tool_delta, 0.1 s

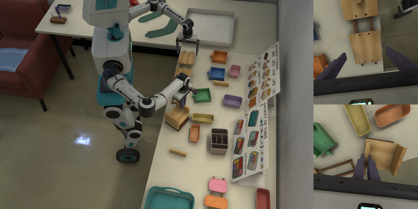R 58 1554 1087, 0 100 0, -65 -1 -76, 10. L 117 1588 1587, 0 100 0, -97 0 23, 128. Base. Camera 2470, -6 81 58, 100 7 0

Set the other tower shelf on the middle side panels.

R500500507500500500490 L500503531500500499500 B500500500
